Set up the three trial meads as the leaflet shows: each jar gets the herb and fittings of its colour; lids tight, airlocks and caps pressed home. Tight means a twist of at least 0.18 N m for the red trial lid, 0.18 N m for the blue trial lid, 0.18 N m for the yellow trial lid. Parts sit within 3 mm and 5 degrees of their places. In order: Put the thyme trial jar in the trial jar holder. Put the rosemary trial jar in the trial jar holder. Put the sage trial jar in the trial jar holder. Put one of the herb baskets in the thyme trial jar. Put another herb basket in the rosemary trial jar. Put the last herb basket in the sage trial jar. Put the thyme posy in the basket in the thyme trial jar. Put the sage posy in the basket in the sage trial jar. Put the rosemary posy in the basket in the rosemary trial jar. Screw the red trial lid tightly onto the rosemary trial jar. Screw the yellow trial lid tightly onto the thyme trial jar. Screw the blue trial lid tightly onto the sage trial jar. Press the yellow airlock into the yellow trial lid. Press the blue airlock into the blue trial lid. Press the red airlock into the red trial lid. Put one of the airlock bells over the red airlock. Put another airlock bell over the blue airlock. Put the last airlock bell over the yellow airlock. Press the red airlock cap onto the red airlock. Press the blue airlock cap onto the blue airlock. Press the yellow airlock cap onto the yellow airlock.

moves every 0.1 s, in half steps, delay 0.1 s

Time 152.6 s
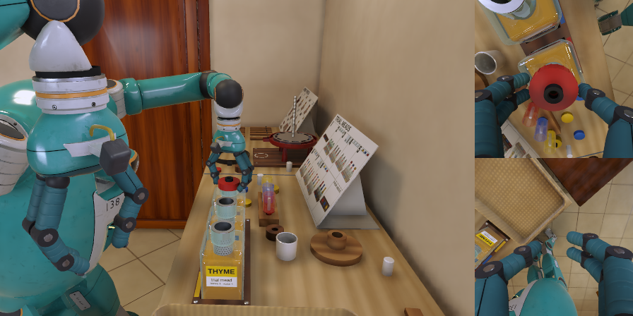C520 R463555326500600500434500424031t500475645i512524646m488524646e394512302 L494593457500600500411500546065t500542645i512460646m488460646e476538529

hold
L500494500
L500472500
L503450505500498500500
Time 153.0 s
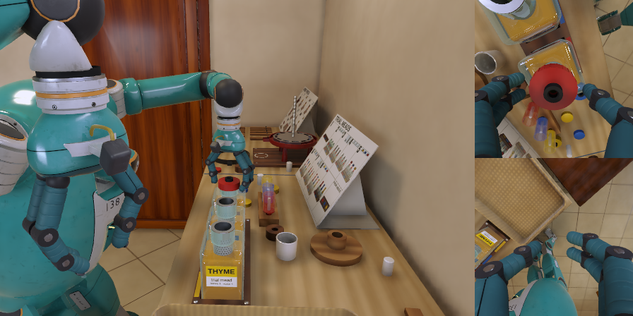C520 R463555326500600500434500424031t500475645i512524646m488524646e394512302 L493592457500600500411500546074t500546645i512455646m488455646e476538529

L513454527500490500500
L525474556500482500500
L535502578500476500500
L541526590500474500500
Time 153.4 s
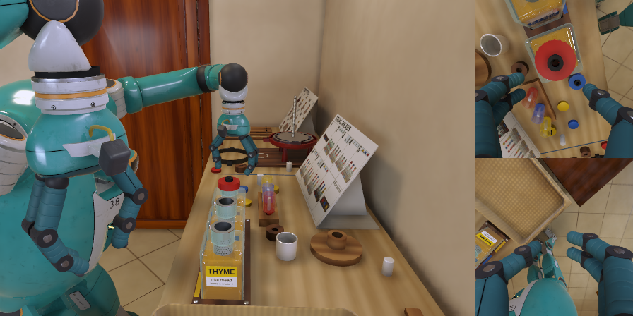C520 R463555326500600500434500424031t500475645i512524646m488524646e394512302 L498585468501600500406501535074t500546645i512455646m488455646e471534536

L542536594500472500500
L542536594502472500500e461506549
L542534594502472500500
L542534594500472500500
